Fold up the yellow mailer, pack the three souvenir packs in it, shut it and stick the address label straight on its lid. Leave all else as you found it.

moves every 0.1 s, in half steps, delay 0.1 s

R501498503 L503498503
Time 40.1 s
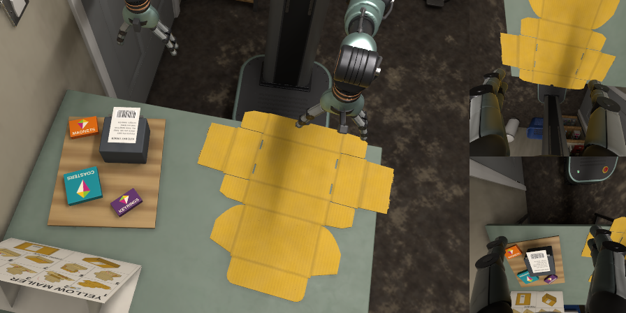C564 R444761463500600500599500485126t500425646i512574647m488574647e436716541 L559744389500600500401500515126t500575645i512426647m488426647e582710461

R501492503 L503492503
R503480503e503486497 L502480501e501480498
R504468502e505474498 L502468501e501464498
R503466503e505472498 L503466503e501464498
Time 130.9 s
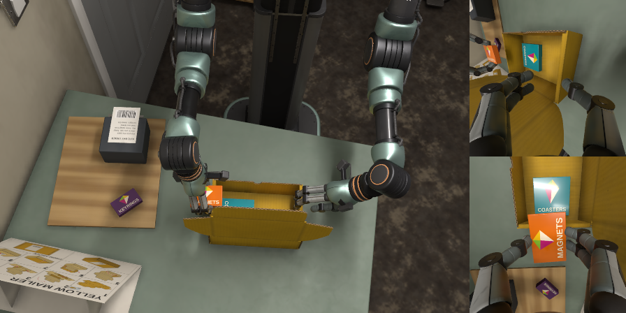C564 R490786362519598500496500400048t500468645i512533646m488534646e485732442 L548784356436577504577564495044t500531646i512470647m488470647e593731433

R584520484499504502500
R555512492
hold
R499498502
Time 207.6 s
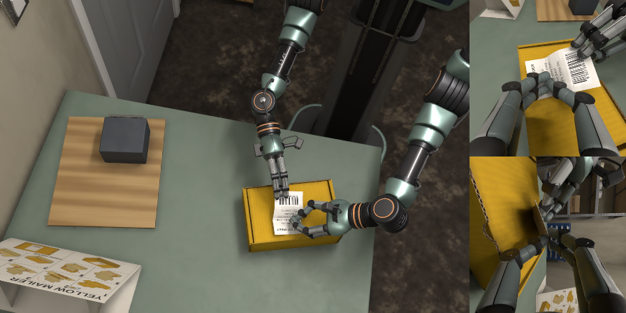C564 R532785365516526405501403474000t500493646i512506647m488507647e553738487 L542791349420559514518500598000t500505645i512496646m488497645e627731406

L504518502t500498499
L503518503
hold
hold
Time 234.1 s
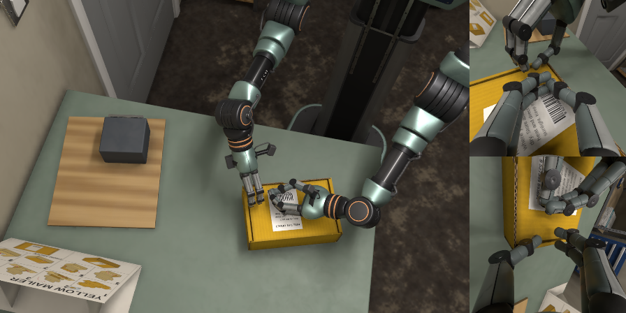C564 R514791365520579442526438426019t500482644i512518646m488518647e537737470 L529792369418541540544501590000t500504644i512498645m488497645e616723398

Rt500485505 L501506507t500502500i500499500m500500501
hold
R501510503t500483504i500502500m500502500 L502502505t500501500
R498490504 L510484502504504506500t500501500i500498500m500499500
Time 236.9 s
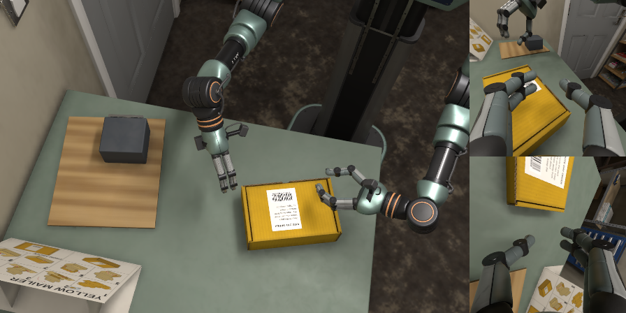C564 R497773368521579442526438426040t500471646i512528646m488528647e520735473 L559774368417528548550500586035t500527645i512475647m488475646e640735409

hold
hold
hold
hold
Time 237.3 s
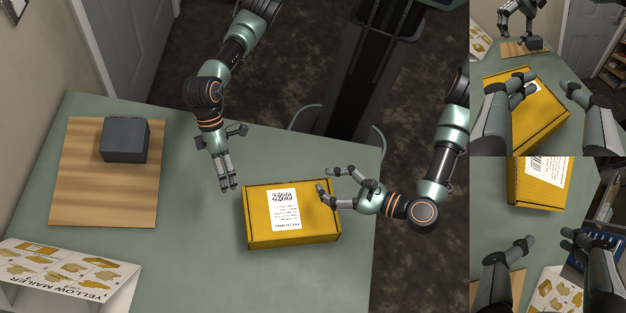C564 R496773368521579442526438426040t500471646i512528646m488528647e520735473 L559774368417528548550500586035t500527645i512475647m488475646e640735409

done
